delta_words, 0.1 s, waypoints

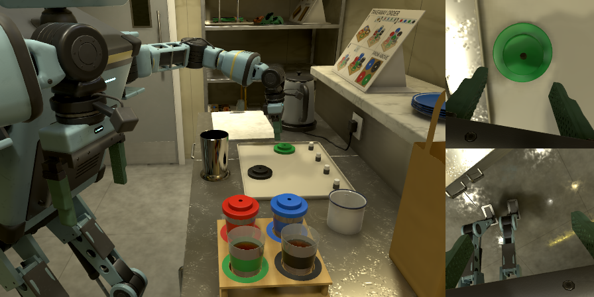R -194 262 440, 0 100 0, -32 0 -95, 110. L 199 446 1170, 13 99 -4, -23 -1 -97, 70. Base. Camera 517, -1 40 92, 100 1 0

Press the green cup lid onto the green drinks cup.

R right 0 L near 2 tipaway 0 B500500500
